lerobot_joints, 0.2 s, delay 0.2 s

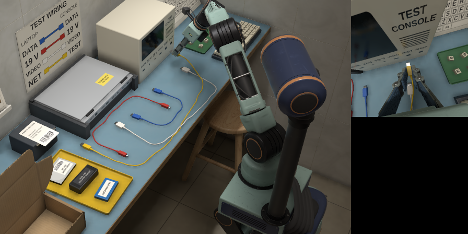R joints 24 42 -34 79 56 55 -77, 578 -407 74, 50 0 -86, 0 -100 0, 14. Torso joints 201. Base. Camera -295 1242 1412, 34 -65 -68, -87 -49 4
{"j1.pos": 23.9, "j2.pos": 41.7, "j3.pos": -34.0, "j4.pos": 78.8, "j5.pos": 56.2, "j6.pos": 55.5, "j7.pos": -76.9, "grip.pos": 10, "t1.pos": 201.1, "forward.pos": 0.0, "left.pos": 0.0, "turn_left.pos": 0.0}

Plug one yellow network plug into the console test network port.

{"j1.pos": 24.6, "j2.pos": 42.8, "j3.pos": -33.7, "j4.pos": 76.7, "j5.pos": 56.5, "j6.pos": 55.7, "j7.pos": -76.6, "grip.pos": 0, "t1.pos": 201.2, "forward.pos": -0.1, "left.pos": -0.1, "turn_left.pos": 0.0}
